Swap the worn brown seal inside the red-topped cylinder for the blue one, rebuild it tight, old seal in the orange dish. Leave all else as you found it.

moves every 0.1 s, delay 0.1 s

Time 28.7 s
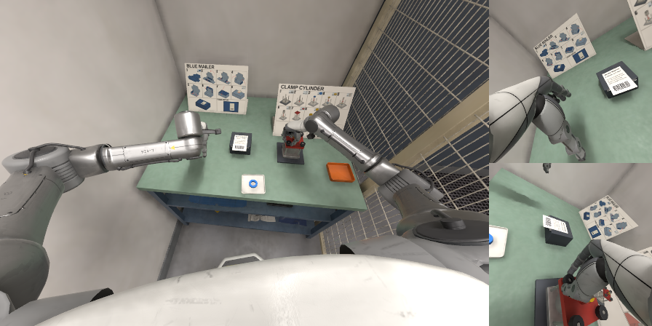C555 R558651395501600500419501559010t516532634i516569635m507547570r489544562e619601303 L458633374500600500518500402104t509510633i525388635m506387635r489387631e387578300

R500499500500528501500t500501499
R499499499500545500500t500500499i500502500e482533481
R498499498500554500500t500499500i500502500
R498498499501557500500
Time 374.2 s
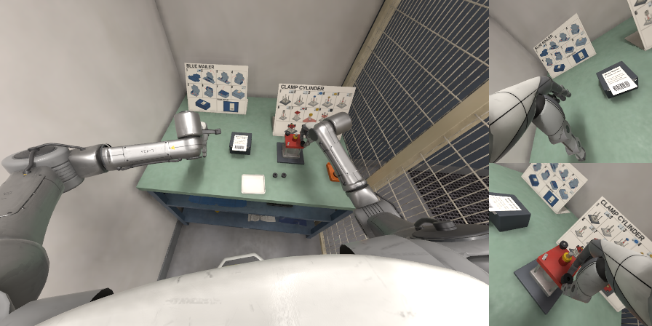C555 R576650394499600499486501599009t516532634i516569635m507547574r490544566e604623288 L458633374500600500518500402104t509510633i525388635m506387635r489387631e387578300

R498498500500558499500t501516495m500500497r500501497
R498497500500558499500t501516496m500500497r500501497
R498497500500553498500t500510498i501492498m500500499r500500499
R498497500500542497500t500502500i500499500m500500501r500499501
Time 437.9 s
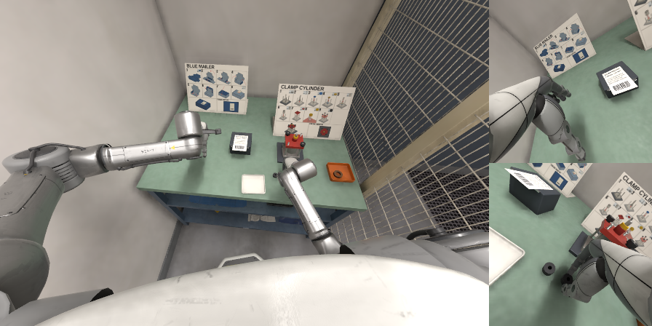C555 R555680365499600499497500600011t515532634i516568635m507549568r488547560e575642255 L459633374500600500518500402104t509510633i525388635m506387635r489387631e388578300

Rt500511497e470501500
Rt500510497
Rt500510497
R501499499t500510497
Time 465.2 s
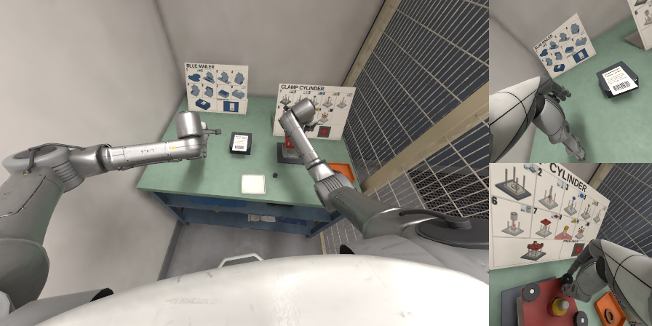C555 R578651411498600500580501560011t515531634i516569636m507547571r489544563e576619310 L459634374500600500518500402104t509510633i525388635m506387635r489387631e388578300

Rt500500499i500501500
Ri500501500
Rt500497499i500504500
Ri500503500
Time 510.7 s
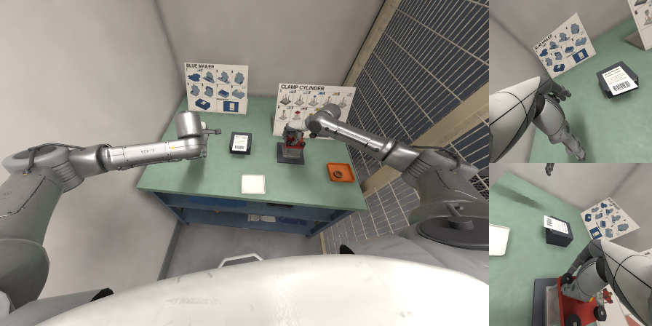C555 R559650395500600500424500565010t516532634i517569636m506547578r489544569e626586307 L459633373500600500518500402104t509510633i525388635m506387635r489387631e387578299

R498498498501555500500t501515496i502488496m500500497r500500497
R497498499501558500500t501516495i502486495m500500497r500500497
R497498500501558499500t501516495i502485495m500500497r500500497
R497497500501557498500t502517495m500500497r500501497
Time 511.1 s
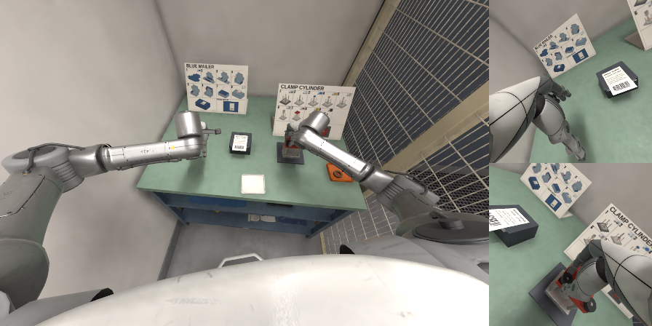C555 R559651395499600499492501600009t516533634i517569635m507547574r489544565e617606300 L458633374500600500518500402104t509510633i525388635m506387635r489387631e387578300

R497497500501558498500t502517495m500500497r500501497
R497497500501558498500t502517495i502487496e437518521
R497497500501551498500t501508498i501494498r500499500
R498497501500538498500t500501500i500501500m500500502r500499502
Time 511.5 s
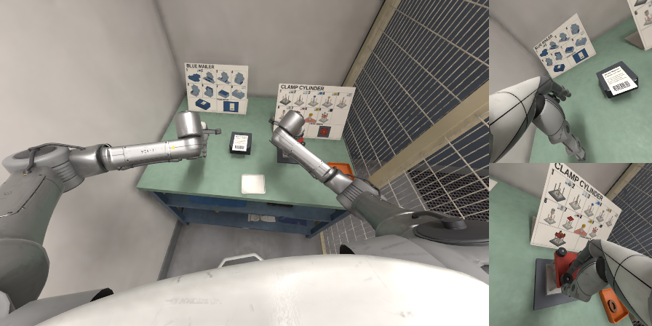C555 R559651395499600500568501573010t515532634i517568635m507547571r489545562e595619303 L459633374500600500518500402104t509510633i525388635m506387635r489387631e387578300

R498497500500517499500t500499500m500500502
R499497500500492499500
R501499499500469499500t500499500i500501500e532495491
R501499498500454499500t500499500
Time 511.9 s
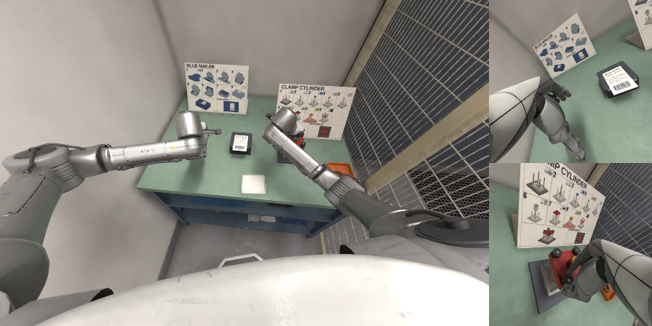C555 R558650395500600500575500566012t515530635i517571635m507547573r489544564e586619306 L459634373500600500518500402104t509510633i525388635m506387635r489387631e388578299

R501499498500446500500t500498500i500502500e557483484
R500499498500443501500t500498500i500501500
R500499498500442502500
R500498498500443502500t500502500i499502501m500500506r500500505
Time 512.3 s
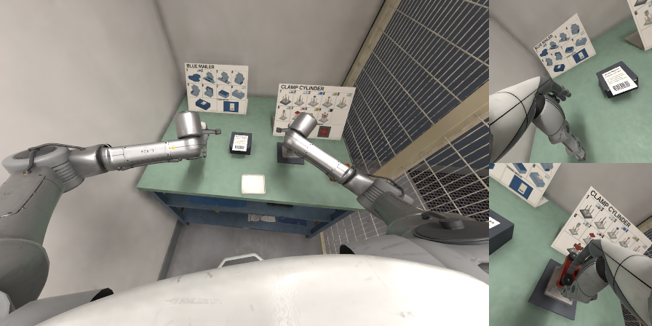C555 R558651395502600499507501600015t515528635i517572635m507547573r489544564e608613301 L459633374500600500518500402104t509510633i525388635m506387635r489387631e387578300

R500498498500444502500t501506500i499499501m500500508r500500507
R500498499500445502500t501506500i499496500m500500506
R501497500500451502500t500502500i500493500
R501497500500461502500t500505499i500495499
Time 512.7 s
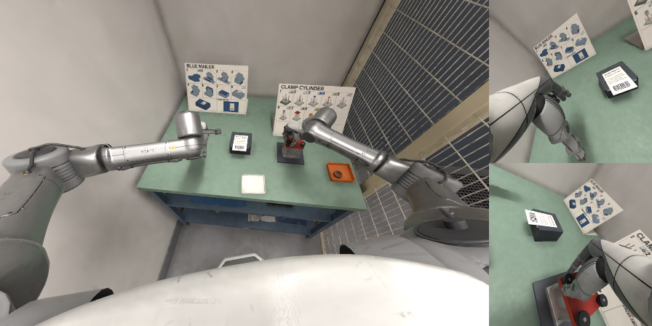C555 R558651395502600500433501574011t515531635i516571636m507547580r489544571e624595304 L459633374500600500518500402104t509510633i525388635m506387635r489387631e387578300

R500497500500481502500t501512497i501490497m500500497r500500498
R499497499499506502500t502518494i503484494r500500497
R498497498499528501500t502517494m500500496r500500497e495525486
R498497498500545500500t502519494i503483494m500500497r500500497e484546478
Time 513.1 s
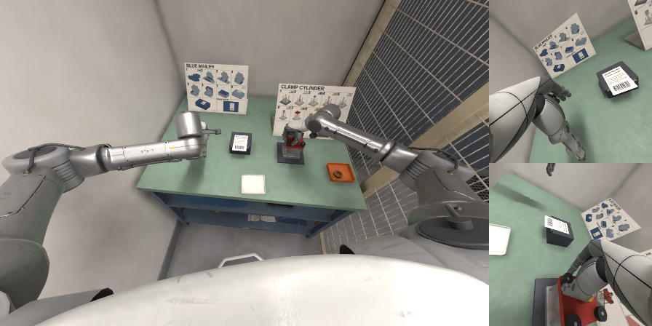C555 R559651395500600499423501564009t516533634i517569635m507547578r489544569e626587307 L459634373500600500518500402104t509510633i525388635m506387635r489387631e387578299

R498497499501554500500t502519495i502483495m500500497r500500497
R498497499501557499500t502518495m500500497r500500497
R498497500501558499500t502518495m500500497r500501497
R497497500501558499500t502518494m500500497r500501497
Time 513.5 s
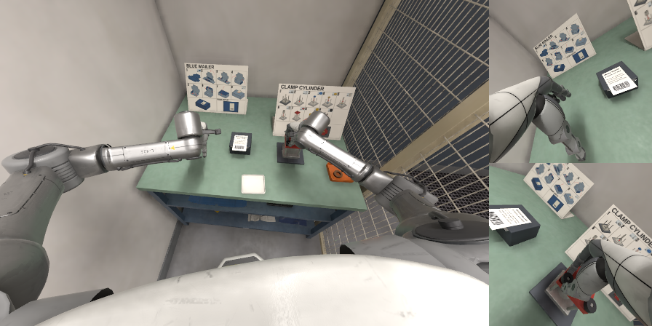C555 R559651395499600498489502599009t516533634i516570636m507547573r489544565e617607299 L458633374500600500518500402104t509510633i525388635m506387635r489387631e387578300

R498497500501558498500t502519494m500500497r500501497
R498497500501558498500t502519494m500500497
R498497500501551498500t501510498i501492498m500500499e442508524
R498497500500540498500t500501500i500501500m500500502r500500502
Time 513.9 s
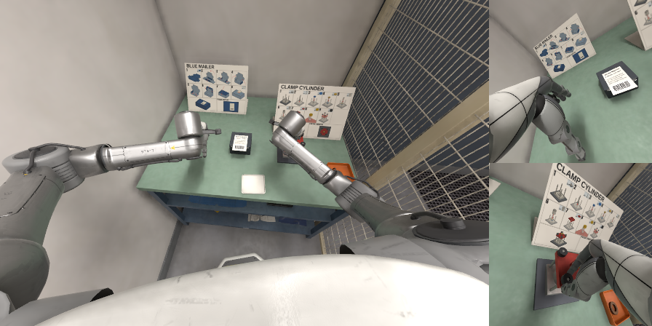C555 R559651395498600500566501575009t515532635i516568635m507547570r489545561e594620302 L459633374500600500518500402104t509510633i525388635m506387635r489387631e387578300

Rt500501500i500501500
R499497500500495499500t500501500i500501500
R500498499500471499500t500500499i500501500
R501499498500454499500t500499500e548492486
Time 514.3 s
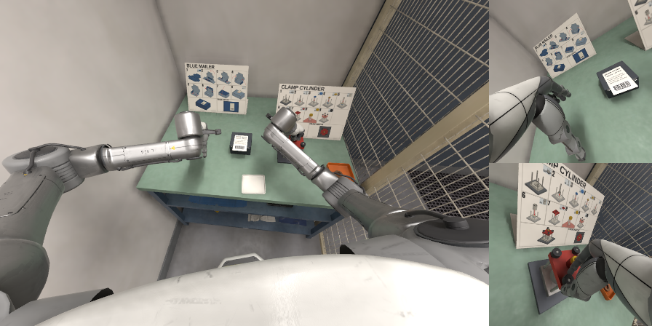C555 R559651395499600500576500564012t515530635i516570636m507547572r489545563e585620306 L459634373500600500518500402104t509510633i525388635m506387635r489387631e388578300

R501499498500446500500t499495499i500504500
R501499498500443501500m500499503r500499504
R500499498500443501500i500502500m500498504r500499505e554469492
R500499498500442501500t500500499m500498504r500499506
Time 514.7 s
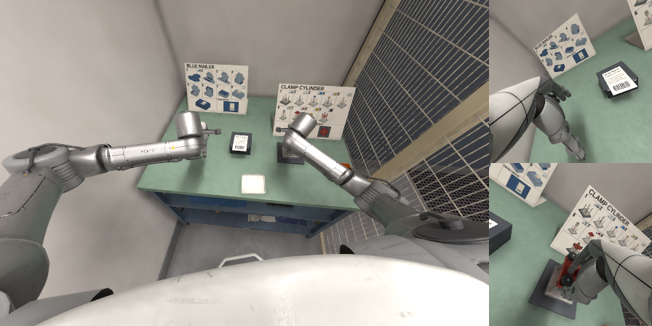C555 R558651395502600499499501600018t514526634i517574636m507546575r489544567e611611300 L459633374500600500518500402104t509510633i525388635m506387635r489387631e387578300

R500498499500443502500t501505500i500495500m500501506r500499504
R500497499499445503500i500494500
R501497499499451502500i500494500r500500501
R501497499500461502500t501504500
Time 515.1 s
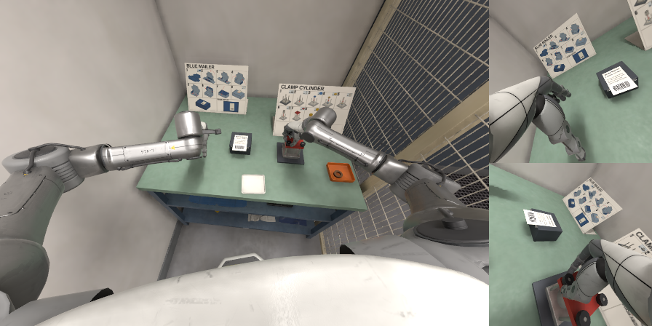C555 R558651395502600499434502575012t515530634i517570636m507547580r490543571e623596303 L459633374500600500518500402104t509510633i525388635m506387635r489387631e387578300

R500497499500478502500i500498499
R499497499500503502500t500501500i501494499
R499498498500526501500t501508498i502488497m500500498r500500498
R499498498500542500500t501515496i502483495m500500496r500500497e491533482
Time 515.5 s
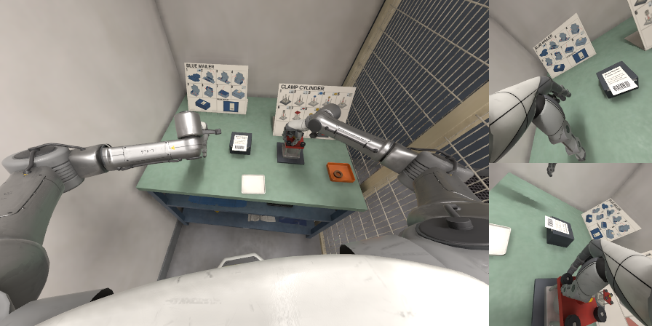C555 R559651395500600500422500563011t515531634i517569636m507547580r489543571e626588307 L459633373500600500518500402104t509510633i525388635m506387635r489387631e387578299

R499498498500551500500t501517495i502481494r500500497
R498499499501556500500t501517495i503480494m500500497r500500497
R498498499501557499500t501516495m500500497r500500497
R498498499501557499500t501517495m500500497r500500497
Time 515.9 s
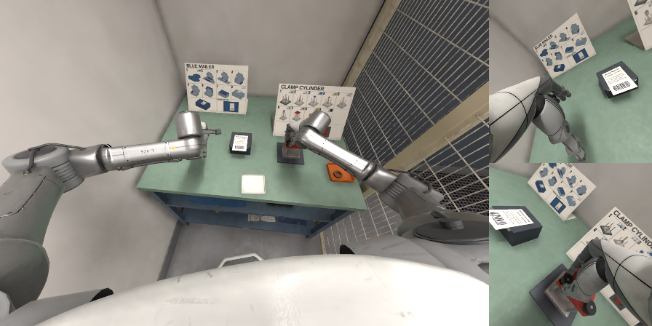C555 R558651395499600499485501599009t516532634i516568636m507547576r490543567e619604300 L459633374500600500518500402104t509510633i525388635m506387635r489387631e387578300

R498499499501558498500t501515495i503483494m500500497r500500497
R498498499500558498500t501513496i502486495m500500497r500501497e438521521
R498498499500554498500t501508498i501492498m500500499r500500499
R498498499500543498500t500502500i500499500m500500501r500500501
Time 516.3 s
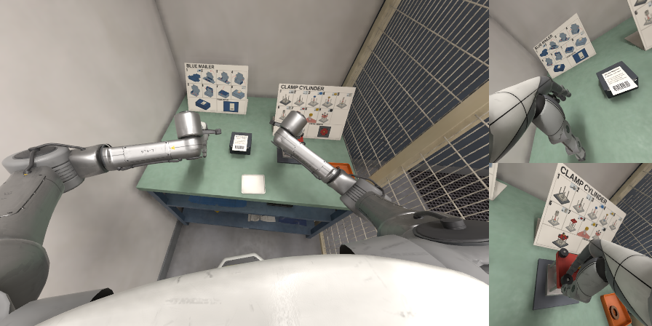C555 R559651395498600500563501577010t515531634i517567636m507547572r489544563e597618303 L459633374500600500518500402104t509510633i525388635m506387635r489387631e387578300

R498498499500529498500t500501500i500501500m500500502r500499502
R498498499500514499500t500501500
Rt500499500i499500500r500500501
Ri499500500
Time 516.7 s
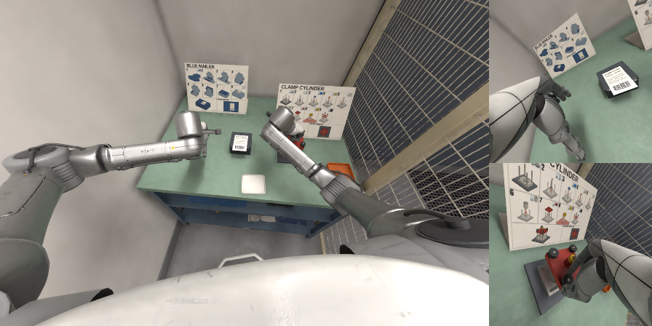C555 R558651395499600500586500551012t515530634i517570636m507547574r490543565e582620307 L459633374500600500518500402104t509510633i525388635m506387635r489387631e388578300

Rt499496500i499503500
Rt499495500i500506499m500500502r500500503
Rt499497500m499499504r500500504
R500499499t500500499i500502500r500500504
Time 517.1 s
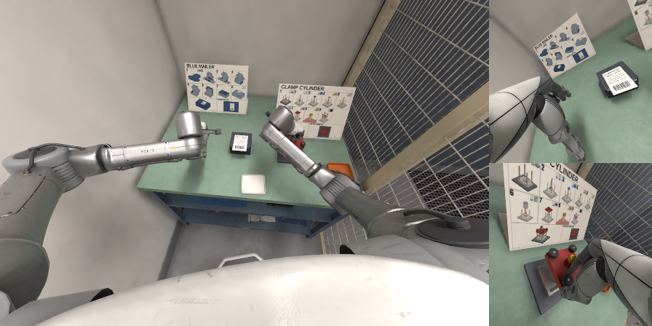C555 R558650395500600500586500551019t514526635i516574636m507547575r490543567e582619308 L459633374500600500518500402104t509510633i525388635m506387635r489387631e387578300

R500499499500497500500t500502500i500499500m500500502r500500503
R501499499500486500500m500500502
R501499499500473500500e530495492
R501499499500458500500m500501502
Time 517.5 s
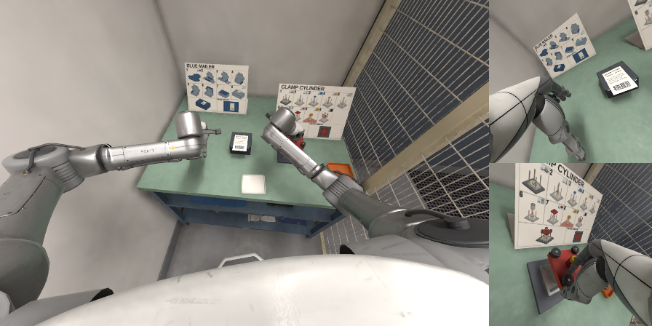C555 R558650395500600500578500562017t515527634i516574636m507546579r490543571e585619307 L459634374500600500518500402104t509510633i525388635m506387635r489387631e388578300

R501499498500448500500
R501499498500443501500e558478485
R500499498500442501500
R500498498500443502500
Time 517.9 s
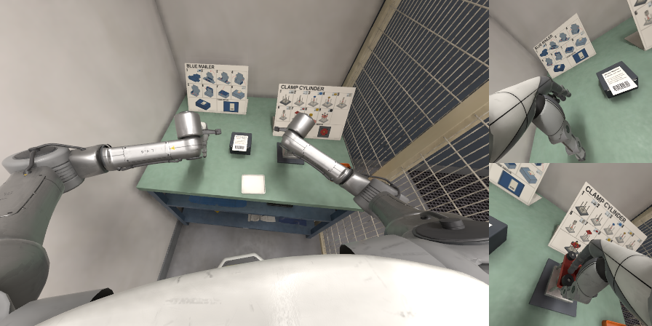C555 R558651396502600499515500599017t515527635i516574636m507547580r490543571e606614301 L459634374500600500518500402104t509510633i525388635m506387635r489387631e387578300

R500498498500443502500t501503500i500497500
R501497499500444502500t501506500i500494500
R501498499500448502500i500494500
R501497500500458502500t500502499i500498499
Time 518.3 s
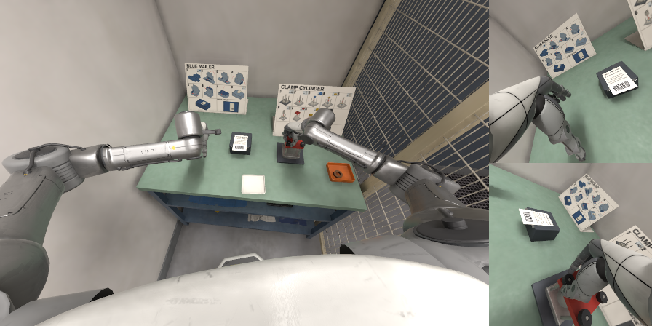C555 R558651395502600500438502578012t515531635i516570636m507547580r490543571e623597303 L459634374500600500518500402104t509510633i525388635m506387635r489387631e387578300

R501496500500472502500t500506498i501494498m500500499r500500499
R500496499499496502500t501513496i502488496m500500496r500500497
R499498498499519501500t501517495i502484495r500500497e498515491
R498498498500539500500t501513496i502487496m500500497r500500497e490540479
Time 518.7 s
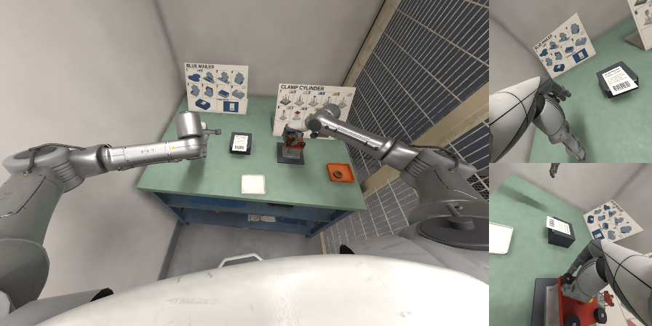C555 R559651395500600499420501560010t516532634i517569635m507547577r490543569e626586308 L459634373500600500518500402104t509510633i525388635m506387635r489387631e387578299

R498497498501552500500t501515496i502486496m500500497r500500497
R498497499501557500500t501515495i503485495m500500497r500500497
R498497499501558499500t501515495m500500497r500500497
R498497500501558499500t501515495m500500497r500501497
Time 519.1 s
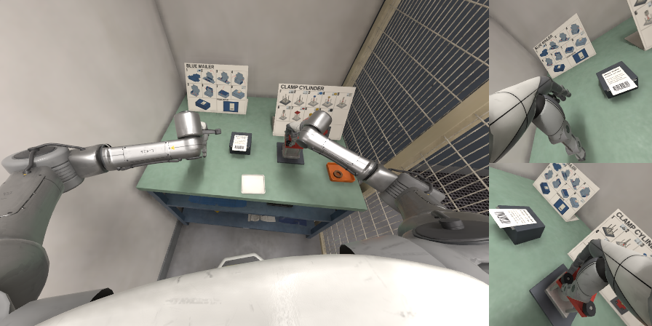C555 R558651395499600498481501598010t516532634i517569635m507548574r490543565e619604300 L458633374500600500518500402104t509510633i525388635m506387635r489387631e387578300

R498497500501558499500t501515495m500500497r500501497
R498497500501558498500t501516496i501486496m500500497
R498497500501555498500t501512497i501491497
R498497500500545498500t500504499i500498499m500500501r500500501
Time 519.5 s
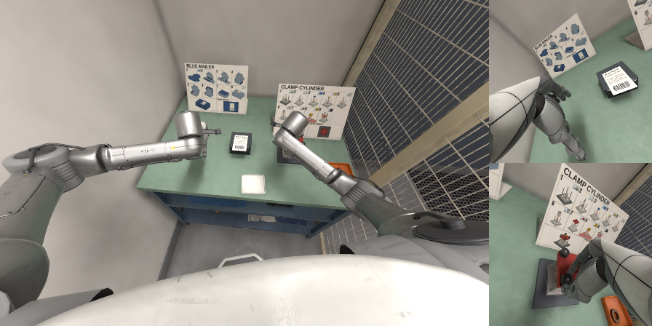C555 R559651395498600500560501580010t515531634i517568635m507548570r490544562e597618302 L459633374500600500518500402104t509510633i525388635m506387635r489387631e387578300

R498497500500529498500t500500499i501501500m500500502
R499497499500504498500e494496507
R500498498500481498500t500499500i500501500
R501499498500461499500
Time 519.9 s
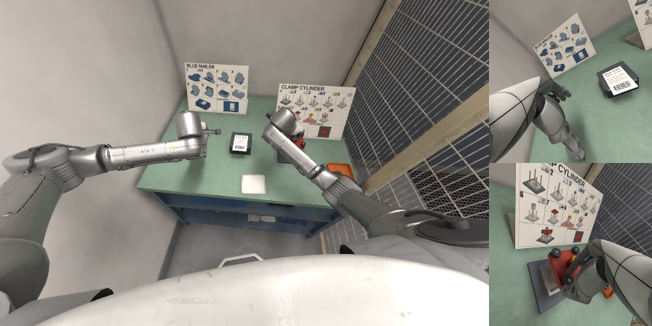C555 R559651395500600500579500561012t515530633i518570635m507548571r489544563e585620306 L459634373500600500518500402104t509510633i525388635m506387635r489387631e388578299

R501499498500449500500t500498501i500501500e554488484
R501499498500444501500t500499500
R501499499500443501500t500499500m500500502r500499502
R500498499500442502500t500499500i499502500m500499505r500499505
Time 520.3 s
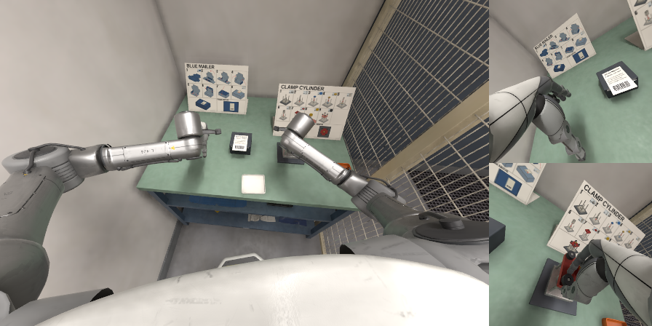C555 R558651395501600499518500598014t515529634i518571635m507548572r489544563e604615301 L459633374500600500518500402104t509510633i525388635m506387635r489387631e387578300

R500498498500443502500t500501500i498501500m499499508r500499508
R500497498500445502500t501504500i499497500m499500506
R501498499500447502500i500497500
R501497500500456502500t500504500i500496500
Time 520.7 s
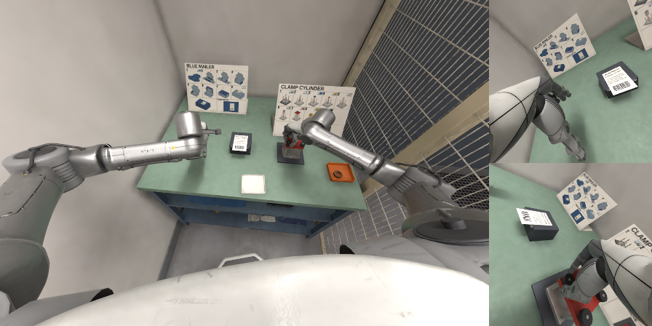C555 R558651395502600500439502580012t515531634i516571635m507547579r490543571e622599302 L459633374500600500518500402104t509510633i525388635m506387635r489387631e387578300

R500496500500470502500t500499500i500499500
R499497500499494502500t500506498i501493498m500500499r500501499
R499498499499517501500t501513496i502487496m500500496r500500497
R498498498500537500500t501517495i502485495r500500497e490537480
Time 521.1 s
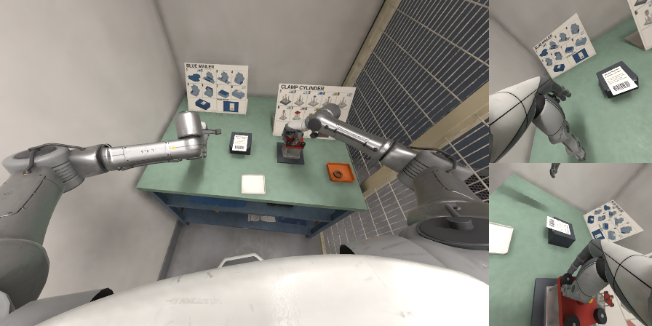C555 R558651395500600499420501560010t515531634i517569635m507547579r489544570e625588308 L459634373500600500518500402104t509510633i525388635m506387635r489387631e387578299

R498498498501551500500t501516496m500500497r500500497
R499498498501557500500t501516496m500500497r500500497
R498498499501558500500t501515496m500500497r500500497
R498498500501558499500t501514496i502485496m500500497r500500497
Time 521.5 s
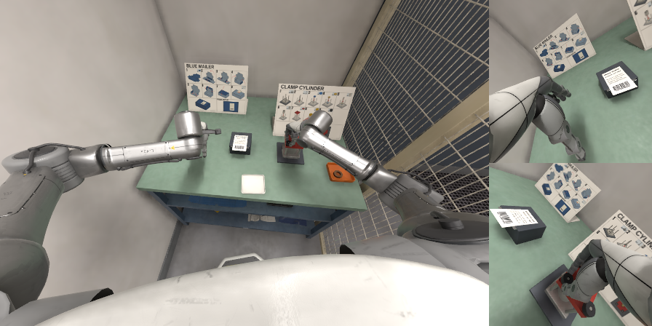C555 R558651395499600499479501598009t516533634i517569635m507547574r490543566e619605300 L458633374500600500518500402104t509510633i525388635m506387635r489387631e387578300

R498497500501558498500t501515496m500500497r500501497
R498497500501558498500t501515496m500500497r500501497
R498498500500556498500t501512497i502490497
R498498500500546498500t500505499i500497499m500500501r500499501
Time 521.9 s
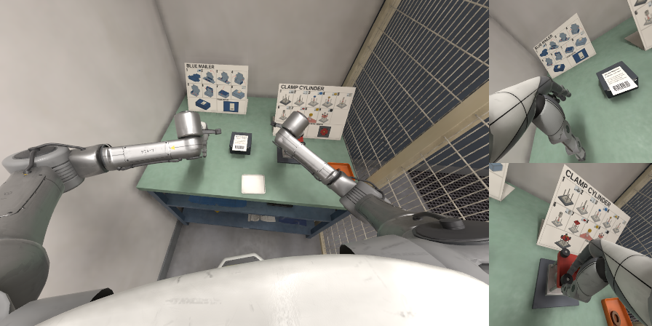C555 R559651395498600500559501581010t515532634i517568635m507547570r490544562e597619301 L459633374500600500518500402104t509510633i525388635m506387635r489387631e387578300

R498498500500531498500t500501500i500501500m500500502r500499502e464498518
R499498500500507498500t500500499i500501500
R499498499500483499500i500501500
R501499498500463499500t500500499i500501500
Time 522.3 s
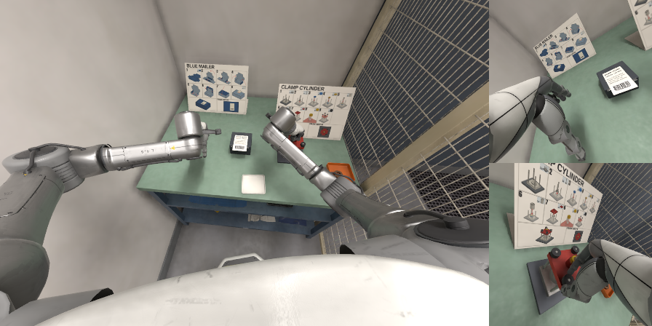C555 R558651395500600500580500560012t515530634i517570635m507547572r490543564e583621306 L459634374500600500518500402104t509510633i525388635m506387635r489387631e388578300

R501498498500449500500t500498500i500502500e554489484
R501499498500444501500
R501499498500442501500i500501500
R500498499500443501500t500498500m500500502r500500502
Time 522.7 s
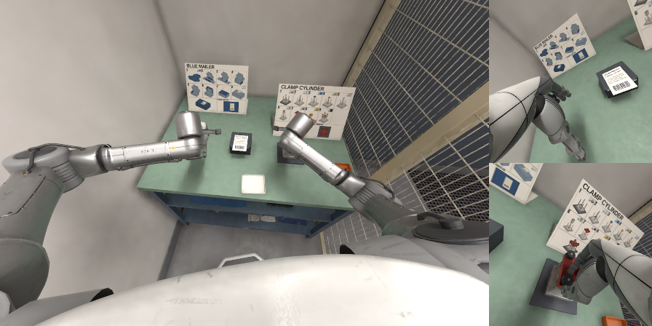C555 R558651395501600499519500598015t515529634i517572635m507547572r490543564e603617300 L459633374500600500518500402104t509510633i525388635m506387635r489387631e387578300

R499498499500443502500t500501500m500500508r500500508
R499498499500443503500t501504500i500496500r500500507
R501497499500445503500t501503500
R502496500500455502500t500500501i500496500
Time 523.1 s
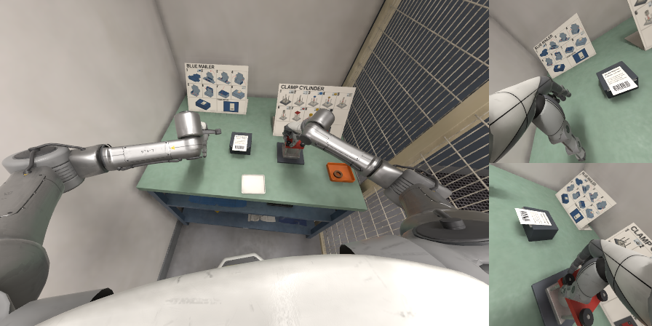C555 R558652395502600499440501580012t515530634i517571635m507547579r490543571e621601301 L459633374500600500518500402104t509510633i525388635m506387635r489387631e387578300

R501496500500469502500t500502500
R499497499500493502500t501508498i501491497m500500498r500500498
R499497499500517501500t501515496i502485495m500500496r500500497
R499498498500537500500t501516495i502485495r500500497
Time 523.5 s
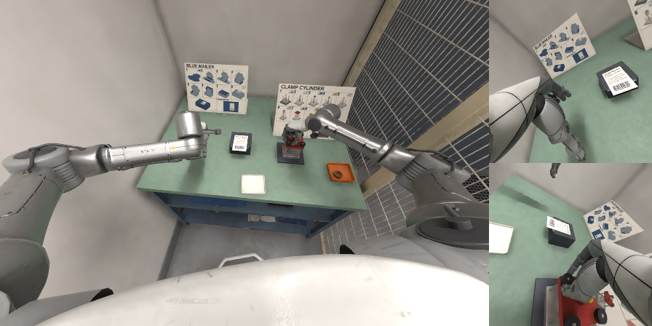C555 R559651395500600500420500560010t515532634i517569635m507547578r490543570e625589307 L459634373500600500518500402104t509510633i525388635m506387635r489387631e387578299

R498498498500549500500t501516495i502484495m500500497r500500497
R498497498501554500500t501516495m500500497r500500497
R498497499501557500500t501515496m500500497r500500497
R497497500501558499500t501515496m500500497r500500497
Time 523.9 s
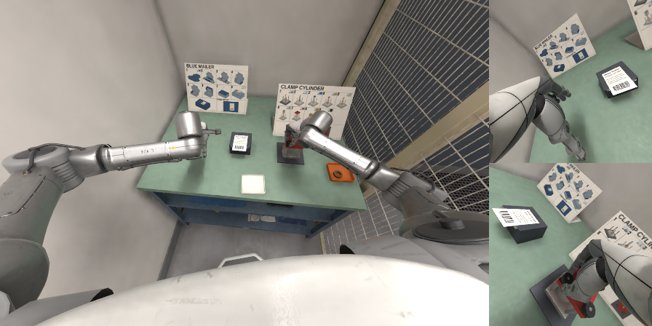C555 R558651395500600499477501597009t516533634i516569635m507547574r490543566e620603300 L458633374500600500518500402104t509510633i525388635m506387635r489387631e387578300

R497497500501558499500t501515496m500500497r500501497
R498497500501558498500t501516495m500500497r500501497
R498497500500556498500t501514496i502488496e437515523
R498497500500547498500t500505499i500496499m500500501r500500501
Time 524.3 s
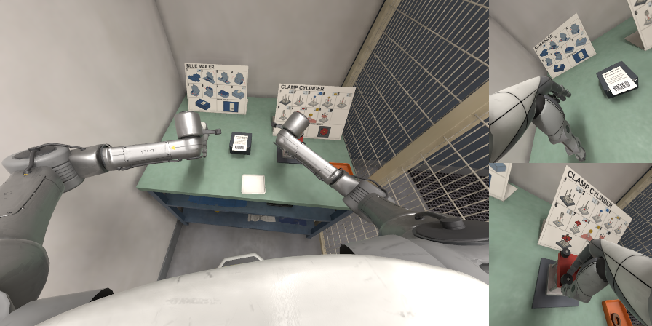C555 R559651395498600499557501582010t515531634i517568635m507547570r490544562e599618302 L459633374500600500518500402104t509510633i525388635m506387635r489387631e387578300

R498497500500535498500t500501500i500501500m500500502r500499502
R499497499500521498500t500499500i500501500
Ri500501500
Rt500499500
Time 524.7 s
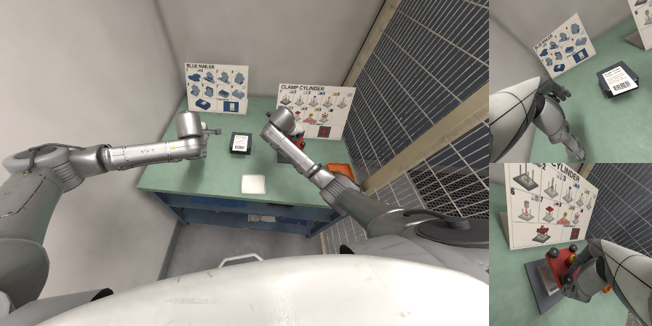C555 R559651395499600500586501551012t515530634i516570635m507547572r490544564e582620307 L459634374500600500518500402104t509510633i525388635m506387635r489387631e388578300

Rt500498500i500502500
Rt500498500i500503500
R499499499500499500500t500498500i500502500
R499499499500490500500i500501500m500499503r500500504
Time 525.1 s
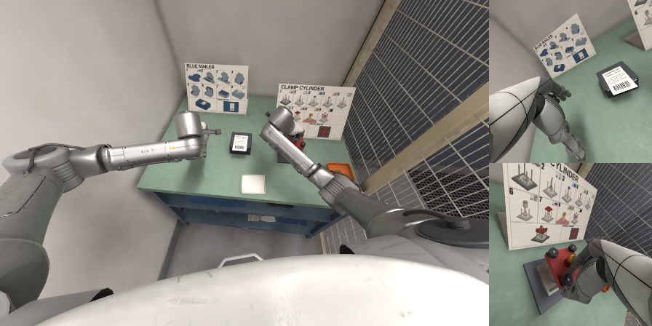C555 R558651395500600500586500551016t515528634i516572635m507547572r490543564e582620308 L459634374500600500518500402104t509510633i525388635m506387635r489387631e387578300

R500499499500477500500i500501500m500500506r500500505e525497493
R501499499500462500500r500500505
R502499498500451501500m499500504r500500503
R501499498500444501500m499500502r500500502e559481484
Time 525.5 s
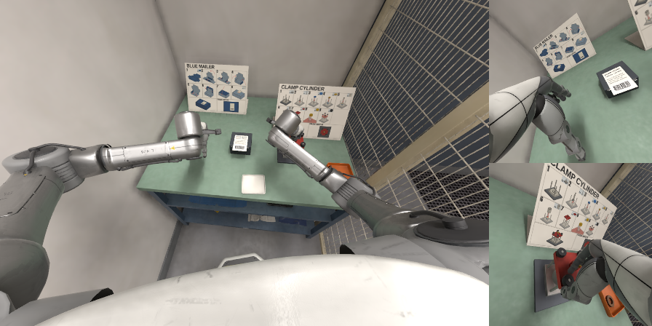C555 R558651395501600499559500581017t515527634i517574635m507547577r490543569e591619304 L459634374500600500518500402104t509510633i525388635m506387635r489387631e388578300

R500498498500442502500m500500502
R500499498500443502500r500500501
R500498499500443502500t500502500m500500501
R500498498500444502500t501505500i500496500
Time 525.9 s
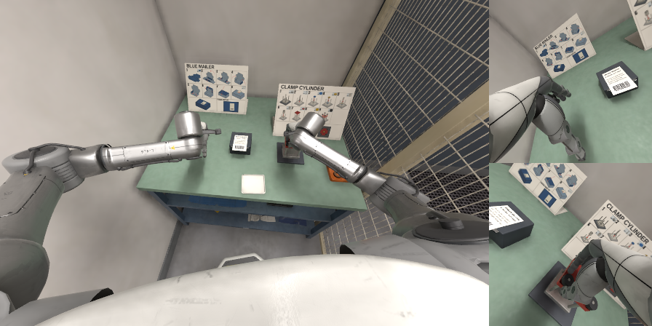C555 R558651395502600499480501598017t515527634i517574635m507547580r490543571e614609300 L459633374500600500518500402104t509510633i525388635m506387635r489387631e387578300

R501497499500446503500
R502497499500455503500t501504500i500496500
R501496500500466502500t500499500i500495500
R500497499500489501500t500505499i500495499
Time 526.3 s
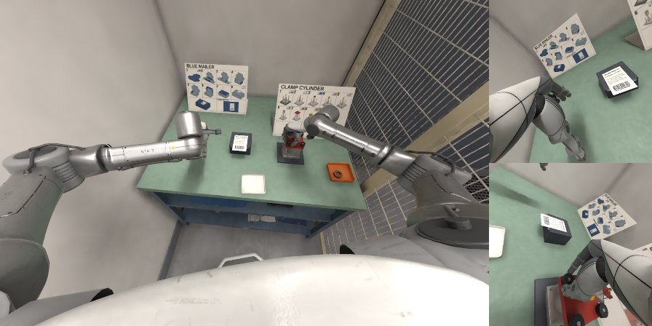C555 R558651395501600500420501561012t515531634i517571636m507547580r490543571e625590306 L459634374500600500518500402104t509510633i525388635m506387635r489387631e387578300

R499497499500513501500t501512497i502489497m500500497r500500497
R498498498500534501500t501518495i502484495e492533482
R498498498500548500500t501517495i502485495m500500496r500500497
R499498499501555500500t501518495i502484495m500500497r500500497e469553482
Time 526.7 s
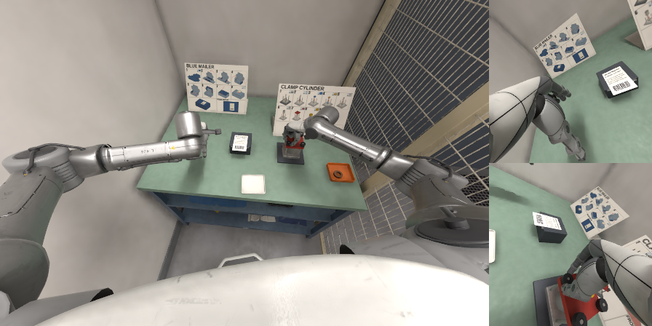C555 R558651395500600499447501585009t516533634i516569635m507547577r490543568e623598302 L458633373500600500518500402104t509510633i525388635m506387635r489387631e387578300

R498498499501558500500t501517495m500500497r500500497
R498498500501558499500t501517495m500500497r500500497
R498498500501558498500t501517495m500500497r500501497
R498497500501558498500t501518495m500500497r500501497e440523518
